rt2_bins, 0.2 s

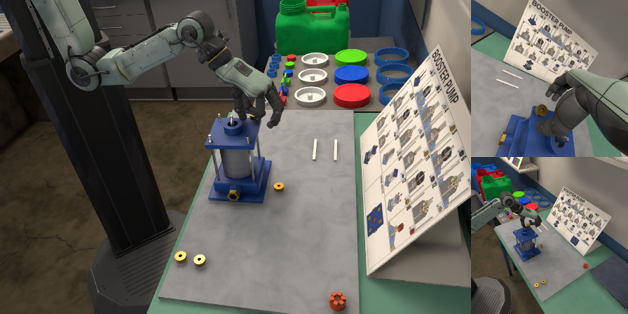R 434 349 1005, 0 0 -100, 83 56 0, 62, tips 20 14 148, 31 95 150, 8 96 150, -13 49 78. Base. Camera 1186 -53 1548, -73 31 -61, 48 87 -13

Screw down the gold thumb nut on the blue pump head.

0 128 128 128 128 128 128 121 128 128 128 128 128 128 128 128 128 128 128 128 128 128 128
